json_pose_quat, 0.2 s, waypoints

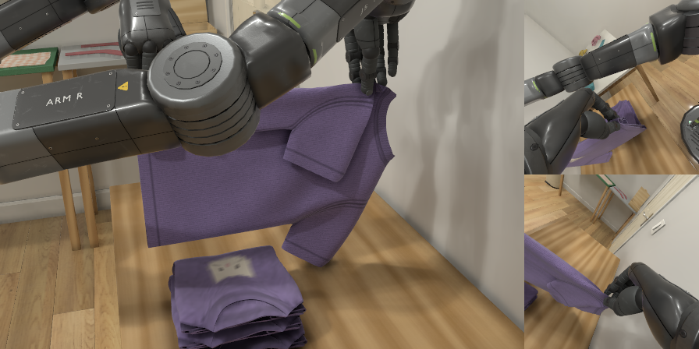R 613 -244 271, 0 0 -100, 17 99 0, 1, tips 15 37 125, 21 53 126, 1 52 125, -12 48 122, -27 49 109. L 327 -194 272, 0 0 -100, 17 99 0, 0, tips 16 -38 126, 22 -51 126, 8 -51 126, -12 -47 122, -28 -49 109. Base. Camera 147 -993 489, 36 86 -37, 91 -40 -5
{"right": {"position": [0.613, -0.244, 0.271], "rotation": [0.001, -0.083, -0.997, 0.002], "gripper": 0.001, "thumb": [0.015, 0.037, 0.125], "index": [0.021, 0.053, 0.126], "middle": [0.001, 0.052, 0.125], "ring": [-0.012, 0.048, 0.122], "little": [-0.027, 0.049, 0.109]}, "left": {"position": [0.327, -0.194, 0.272], "rotation": [0.001, 0.084, 0.996, 0.000], "gripper": 0.000, "thumb": [0.016, -0.038, 0.126], "index": [0.022, -0.051, 0.126], "middle": [0.008, -0.051, 0.126], "ring": [-0.012, -0.047, 0.122], "little": [-0.028, -0.049, 0.109]}, "base": [0.000, 0.000, 0.000]}

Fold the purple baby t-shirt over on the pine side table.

{"right": {"position": [0.618, -0.212, 0.261], "rotation": [0.001, -0.087, -0.996, 0.002], "gripper": 0.000, "thumb": [0.021, 0.080, 0.100], "index": [0.018, 0.027, 0.113], "middle": [0.005, 0.039, 0.119], "ring": [-0.012, 0.047, 0.122]}, "left": {"position": [0.331, -0.161, 0.261], "rotation": [0.000, 0.084, 0.996, 0.000], "thumb": [0.021, -0.083, 0.100], "index": [0.018, -0.026, 0.113], "middle": [0.005, -0.039, 0.119]}, "base": [0.000, 0.000, -0.001]}
